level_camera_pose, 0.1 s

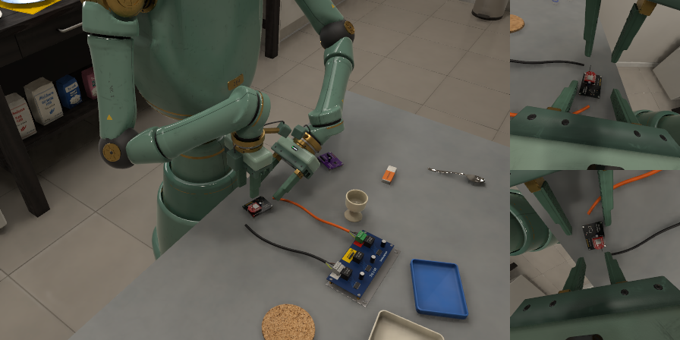R -12 717 769, 0 100 -1, 62 0 -79, 36. L 36 754 808, -66 54 -52, -62 1 79, 61. Base. Camera 798, 0 66 75, 100 -1 0
R497679442500600499562500421036 L509689452434554448438501579061 B500500500

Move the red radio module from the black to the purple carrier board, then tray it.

R497680442500600499561500421036 L509689452434553448438501579058
